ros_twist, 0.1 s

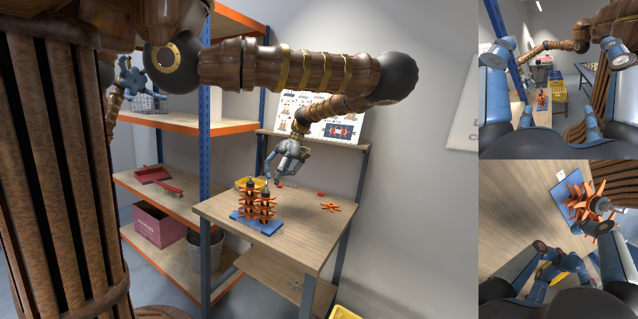R 585 -232 160, -26 16 -95, -22 95 22, 6, tips 0 22 146, 47 0 178, 0 47 179, 28 1 108. L 300 303 550, -5 -100 4, -74 7 67, 195, tips 0 110 179, 110 0 179, 0 -110 179, -110 0 179. Base. Camera -200 -653 495, 74 61 -28, 65 -76 4

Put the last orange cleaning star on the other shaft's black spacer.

right_twist: {linear: {x: 0.147, y: -0.153, z: -0.089}, angular: {x: 0.09, y: 0.05, z: -0.91}}
right_gripper: {position: 0.002}
right_thumb: {thumb_x: 0.000, thumb_y: -0.002, thumb_z: 0.013}
right_index: {index_x: 0.000, index_y: 0.000, index_z: 0.000}
right_middle: {middle_x: 0.000, middle_y: 0.000, middle_z: 0.000}
right_ring: {ring_x: 0.000, ring_y: 0.000, ring_z: 0.000}
left_twist: {linear: {x: 0.000, y: 0.000, z: 0.000}, angular: {x: 0.00, y: 0.00, z: 0.00}}
left_gripper: {position: 0.195}
left_thumb: {thumb_x: 0.000, thumb_y: 0.000, thumb_z: 0.000}
left_index: {index_x: 0.000, index_y: 0.000, index_z: 0.000}
left_middle: {middle_x: 0.000, middle_y: 0.000, middle_z: 0.000}
left_ring: {ring_x: 0.000, ring_y: 0.000, ring_z: 0.000}
cmd_vel: {linear: {x: 0.000, y: 0.000}, angular: {z: 0.00}}
